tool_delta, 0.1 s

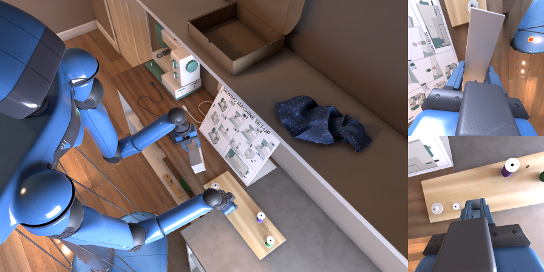R 125 1305 584, 42 86 28, 55 0 -84, 21. L -53 1206 827, 25 97 2, -95 25 -20, 51. Base. Camera 2168, 0 81 59, 100 0 0

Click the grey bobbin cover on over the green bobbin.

R494499452497500506479 L500501499500500500490 B500500500
